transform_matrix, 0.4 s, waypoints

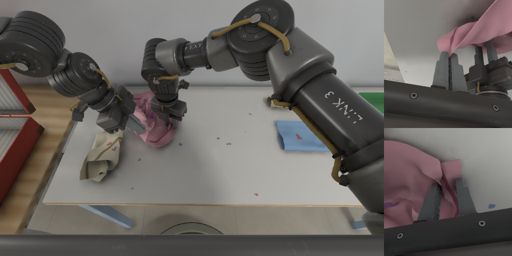R 526 76 14, 0 0 -100, -41 -91 0, 23. L 422 147 132, 0 -42 -91, 100 -1 0, 2. Base. Head 0 55. Camera 122 0 567, 57 0 -82, 0 -100 0
right matrix: 0.912 -0.410 0.002 0.526 -0.410 -0.912 -0.003 0.076 0.003 0.002 -1.000 0.014; gripper: 0.023
left matrix: 0.008 1.000 -0.002 0.422 0.907 -0.008 -0.422 0.147 -0.422 0.002 -0.907 0.132; gripper: 0.002
base: 0.000 0.000 0.000
head: 0.001 0.961

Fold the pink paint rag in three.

right matrix: 0.912 -0.411 -0.004 0.526 -0.411 -0.912 0.003 0.077 -0.005 -0.001 -1.000 0.011; gripper: 0.018
left matrix: 0.007 1.000 -0.002 0.423 0.908 -0.008 -0.419 0.147 -0.419 0.001 -0.908 0.131; gripper: 0.004
base: 0.000 0.000 -0.001
